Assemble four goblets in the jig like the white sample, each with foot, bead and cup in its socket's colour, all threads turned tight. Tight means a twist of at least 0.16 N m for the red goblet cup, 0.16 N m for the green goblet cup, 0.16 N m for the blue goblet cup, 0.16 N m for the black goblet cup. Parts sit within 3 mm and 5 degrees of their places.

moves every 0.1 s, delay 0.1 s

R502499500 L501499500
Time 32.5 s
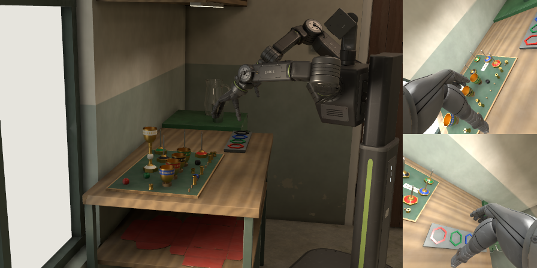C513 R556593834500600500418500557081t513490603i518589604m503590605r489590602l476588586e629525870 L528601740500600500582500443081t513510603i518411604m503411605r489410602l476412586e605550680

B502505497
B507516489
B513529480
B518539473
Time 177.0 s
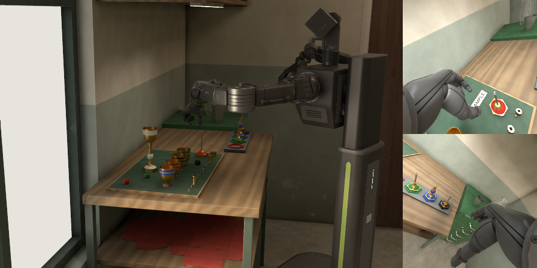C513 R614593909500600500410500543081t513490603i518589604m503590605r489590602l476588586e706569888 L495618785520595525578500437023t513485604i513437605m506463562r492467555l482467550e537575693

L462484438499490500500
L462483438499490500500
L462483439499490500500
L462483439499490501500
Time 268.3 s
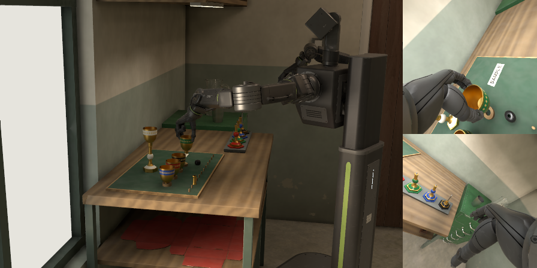C513 R614593909500600500410500543081t513490603i518589604m503590605r489590602l476588586e706569888 L489628771500600500577500436048t513492605i520432605m505432605r492466551l482466546e542573689

L535482557500518500500t500493500
L537486560500520500500m500504500r500500499l500500499e473515533
L537487561500520500500i500504500e472513538
L537487561500520500500t500492499e472511542
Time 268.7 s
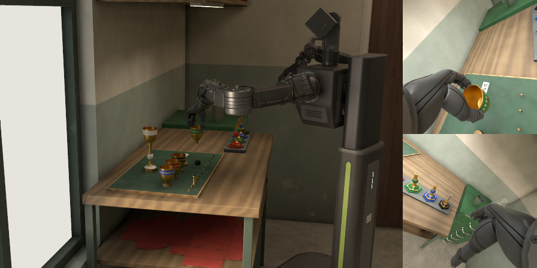C513 R614593909500600500410500543081t513490603i518589604m503590605r489590602l476588586e706569888 L498623786500600500565500424048t513492605i520432605m505432605r492465550l482466546e535578696

L537488560500520500500t500493499
L537488560500520500500
L537488561501520500500t500495500i499503499m500503499
L537488561501520500500t500496500i499502499m500502499r500500501l501500501
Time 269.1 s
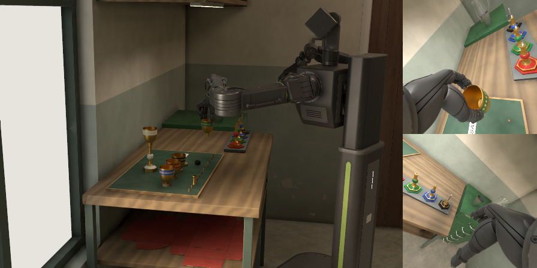C513 R614593909500600500410500543081t513490603i518589604m503590605r489590602l476588586e706569888 L511619808500600499544500410048t513492604i520433606m505432606r492465550l482466545e526581710

L538488561501520500500t500497500
L538488561500521500500i500501500r500501502l501501502e485502561
L538488561500521500500t500496500
L537487560500520500500t500495500i500502500
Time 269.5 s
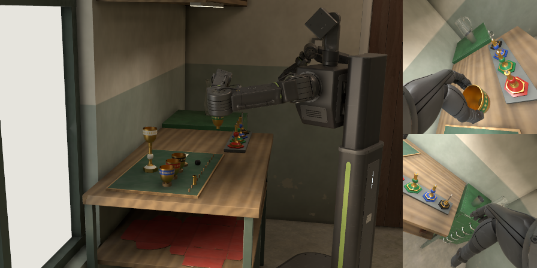C513 R614593909500600500410500543081t513490603i518589604m503590605r489590602l476588586e706569888 L523615828500600499523500403049t513493604i520432605m505432605r492466551l483466547e520584729

L537488559501520500500t500494500
L536488559501519500500
L534489555501518500500t500495500
L531490549501514500500
